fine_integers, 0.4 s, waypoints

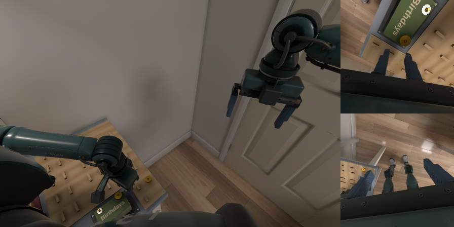R 464 -74 335, 0 0 -100, 0 -100 0, 110. L 264 248 86, 1 0 -100, 16 99 0, 34. Base. Head 20 43. Camera 107 28 628, 69 25 -68, 34 -94 0
46373,-7398,33545,31411,-7,-2,11000,26446,24839,8574,2574,31237,6,3355,0,0,0,3519,7507

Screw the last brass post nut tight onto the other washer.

46372,-7402,33561,31412,-5,-3,11000,28309,23829,8440,-7697,30394,-26,3355,-1,0,-1,3494,7500
